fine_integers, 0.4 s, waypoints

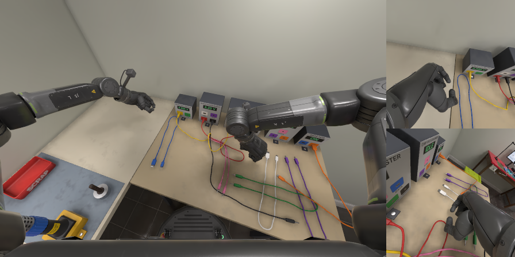R 370 -240 855, 12 1 -99, -37 -93 -5, 5, tips 18 32 107, 18 61 108, 7 44 74, -10 40 66, -21 39 60. L 566 188 912, -23 -64 -74, -94 -6 34, 9, tips 18 -30 107, 18 -64 108, 7 -44 75, -10 -40 66, -21 -39 59. Base. Head 0 50. Camera 87 1 1383, 61 0 -79, 0 -100 0
37003,-23987,85483,-30504,5876,-1832,550,1753,3225,10671,1788,6148,10796,662,4401,7421,-996,4017,6612,-2099,3902,5983,56599,18760,91166,18677,-15465,3213,877,1756,-2987,10675,1764,-6366,10770,667,-4363,7453,-970,-4019,6576,-2144,-3876,5936,0,0,0,12,8731

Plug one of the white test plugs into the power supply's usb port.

34333,-32858,82648,-30539,5698,-2213,538,1745,3218,10672,1779,6120,10791,658,4420,7382,-1004,4016,6599,-2061,3907,5981,56600,18685,91176,18688,-15466,3206,903,1757,-2981,10676,1794,-6350,10824,664,-4371,7471,-974,-4010,6577,-2077,-3955,5867,0,-2,0,10,8726
